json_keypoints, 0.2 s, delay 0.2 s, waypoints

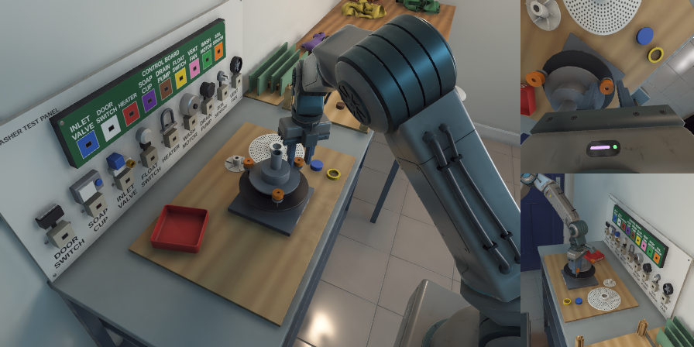R 517 -253 963, 1 0 -100, -67 -74 0, 34. Base. Camera 275 358 1527, 36 -63 -69, -85 -53 4
{"arm": {"points": [516.1, -252.4, 1082.8, 535.1, -232.6, 962.9, 498.5, -273.0, 962.8]}, "base": [0.0, 0.0, 0.000]}

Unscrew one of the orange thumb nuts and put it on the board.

{"arm": {"points": [516.9, -251.9, 1083.0, 544.0, -256.5, 963.1, 490.1, -248.2, 963.0]}, "base": [-0.2, 0.0, 0.000]}
